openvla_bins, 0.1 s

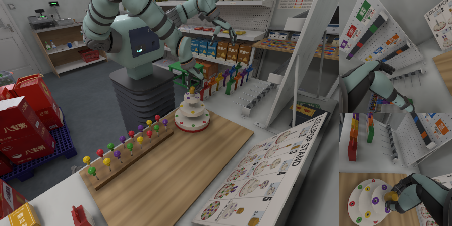R 108 -112 749, -18 76 62, 98 21 3, 20, tips 13 21 104, 17 55 105, 3 53 105. L 250 -327 763, 7 79 61, -96 -12 26, 81, tips 13 10 103, 18 -89 104, 3 -90 105. Base. Camera 577, -7 -79 -61

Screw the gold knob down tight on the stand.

128 128 128 132 163 155 17 128 128 128 128 128 128 128 128 128 128 128 128 128 128 128 255 128 128 128 128 128 128 128 128 128 128 128 128
